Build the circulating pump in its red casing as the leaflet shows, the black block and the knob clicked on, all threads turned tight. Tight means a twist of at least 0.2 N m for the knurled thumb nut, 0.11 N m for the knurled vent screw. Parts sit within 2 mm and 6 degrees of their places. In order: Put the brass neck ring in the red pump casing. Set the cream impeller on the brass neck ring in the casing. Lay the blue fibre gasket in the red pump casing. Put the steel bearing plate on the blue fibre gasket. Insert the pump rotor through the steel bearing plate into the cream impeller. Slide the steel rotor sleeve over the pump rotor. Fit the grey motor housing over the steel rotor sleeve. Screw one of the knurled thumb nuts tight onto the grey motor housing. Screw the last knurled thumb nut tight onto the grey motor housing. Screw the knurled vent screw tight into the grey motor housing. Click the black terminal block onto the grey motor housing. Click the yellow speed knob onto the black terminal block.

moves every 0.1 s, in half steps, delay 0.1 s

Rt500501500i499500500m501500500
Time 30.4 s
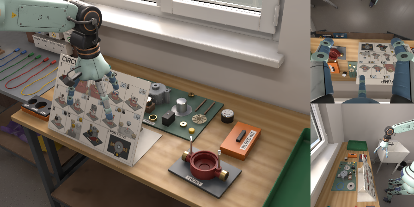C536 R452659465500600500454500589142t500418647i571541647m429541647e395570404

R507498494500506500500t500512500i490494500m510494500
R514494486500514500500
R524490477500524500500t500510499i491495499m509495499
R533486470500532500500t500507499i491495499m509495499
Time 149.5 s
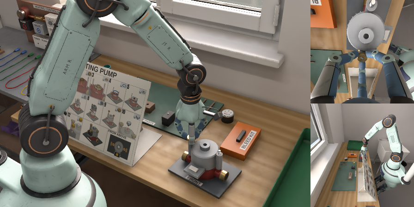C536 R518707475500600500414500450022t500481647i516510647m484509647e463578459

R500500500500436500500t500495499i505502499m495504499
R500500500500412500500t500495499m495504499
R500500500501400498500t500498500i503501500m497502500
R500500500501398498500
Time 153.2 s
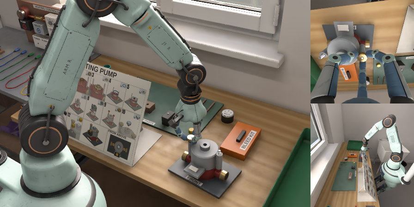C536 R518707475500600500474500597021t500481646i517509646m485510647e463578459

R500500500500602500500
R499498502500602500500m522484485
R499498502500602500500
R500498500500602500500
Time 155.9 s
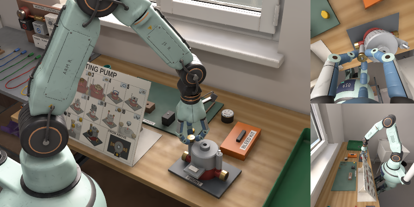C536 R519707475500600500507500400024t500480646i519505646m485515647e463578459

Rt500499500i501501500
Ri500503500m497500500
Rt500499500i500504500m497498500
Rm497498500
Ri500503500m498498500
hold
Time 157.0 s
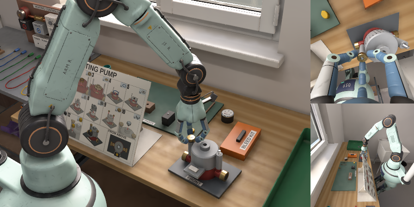C536 R518707475500600500507500400025t500480646i518511646m483511647e463578459

Rt500499500i496498500m500500499
Rt500506497i493496496m508495496
Rt500518490i478487485m524486485
Rt500526485i470483477m532481477
Rt500524486i472483479
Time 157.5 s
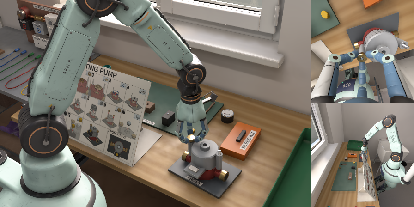C536 R518707475500600500507500400020t500482646i515509646m484509646e463578459

Rt500525485i470482477m532482476
Rt500528483i467480473m535480472
R500500500500502500500t500530480i464479469m538479467
R500498500500506500500t500532479i463478467m539478465
R500498500500512500500
R500498500500518500500t500531479
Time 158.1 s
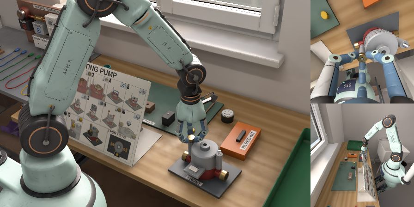C536 R518707475500600500504500400018t500483645i515509645m485509646e463578459

R500498500500522500500t500527484i468481474m534480473
R500498500500524500500t500522487i471484480m528482479
R500498500500522500500i471486479m527481479
R502500501501522498500t500523487i469487479m526480479
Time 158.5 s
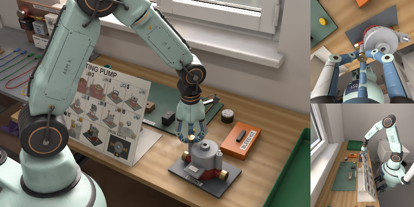C536 R518707475500600500488500401018t500483645i516507646m487511646e463578459

R502500501501524498500t500526484i465485474m529477475
R502498501500524500500t500529482i462484470m532475471
R502498501500524500500t500531479i459483465m534472466
R503498499500524500500i458485465m532471467
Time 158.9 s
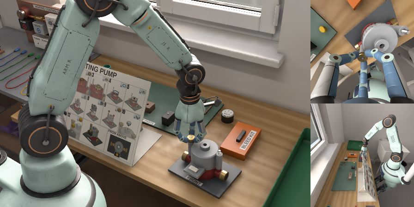C536 R518707475500600500472500404018t500483645i518505646m489512645e463578459

R503498499500524500500
R503498499500522500500i457487465m530470467
R503498499500514500500i457488466m530468467
R500498500t500529481i460491470m528467469
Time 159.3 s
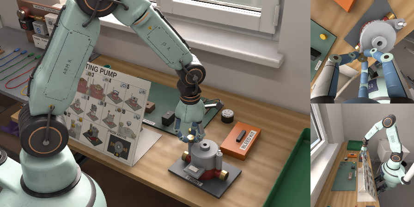C536 R518707475500600500456500410018t500483645i517503645m490514645e463578459

Ri460492470m528466468
Rt501531479i458491467m530465465
Rt501531479i458492468m529465465
Rt501531479m529464465
hold
R497496501t501531479i458493468m529463464
hold
Rt501532478i457495468m528462464
Rt501532478
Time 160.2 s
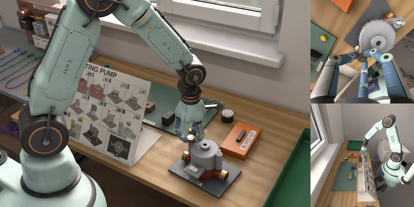C536 R519707475500600500454500411018t500483645i516503645m489514646e463578459

Rt501532478i457495468
R497498501500508500500t501531478i457495468m528461463
R497498501500518500500t501531478i457496468
R497496501500520500500t502531479m528461463
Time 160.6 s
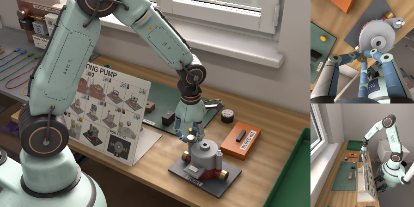C536 R519707475500600500453500412018t500483645i515504645m488513646e463578459

R497496501500512500500t502531479i457496469m528460463
Rt502531479i457497469
Rt502531478m528459462
Rt502531478i457497469
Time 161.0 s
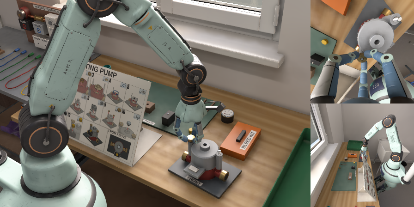C536 R519707475500600500446500416018t500484645i515505645m488513646e463578459

R495498502500508500500t502531479i457498469
R495498502500520500500t502531479
R496496500500522500500t502531479
Rt502531479
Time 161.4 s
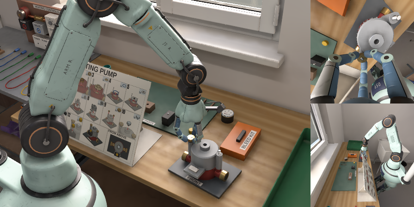C536 R519707475500600500441500419018t500484645i515505645m488513646e463578459

R497498503500506500500t502531479i456499469
Rt502531479i456499468
Rt502531479
R495496502t501517491i472496484m521473480
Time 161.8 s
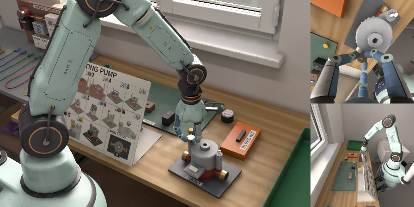C536 R519707475500600500438500422018t500484645i515505645m488513646e463578459

Rt500501500i499500500m501500500
R497494503t500498500i502501500m498501500
R497492501t500497500i502503500m496502500
R497478501500500500500t500494500i504506500m492501500
R499456504500496500500t500492500i504507500m491499500
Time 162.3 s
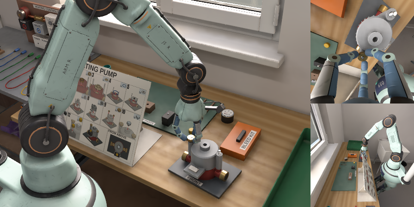C536 R518706475500600500437500422025t500480646i519506646m485516646e462577459

R499452519500486500500t500495500i504507500m494498500
R502470539500472500500t500498500i502504500
R507494565500452500500t500500501
R509516589500432500500i500500501
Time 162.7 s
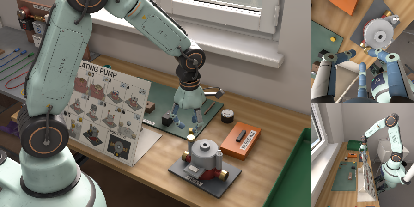C536 R519697481500600500451500413036t500474646i523513646m478514646e458575458

R509528604500420500500
R509530611500414500500m499499500
R508532612502412501500
R509534617502410501500
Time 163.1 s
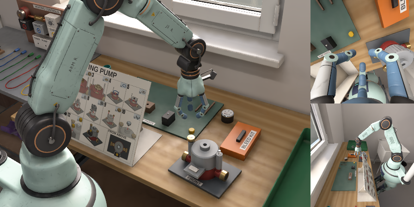C536 R520703504500600499510499400036t500474647i523513647m478513646e463581468

R511532616502412501500
R511532616503412499500
R509534615503412499500
R509532615502412501500
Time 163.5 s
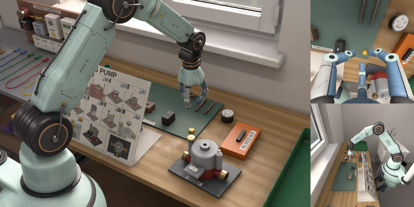C536 R522711530500600499570499429036t500474647i523513647m478513646e469593482

R509532615502412501500
R511534618503410499500
R510532613503412499500
R509532606503418499500
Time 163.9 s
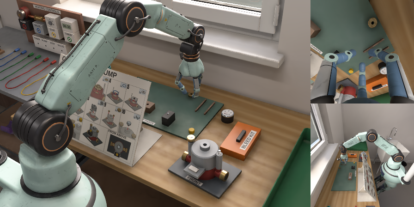C536 R524718555500600499599500488036t500474647i523513647m477513646e473610496

R508532585503436499500
R506534558502456501500
R503526531502476501500
R502512511
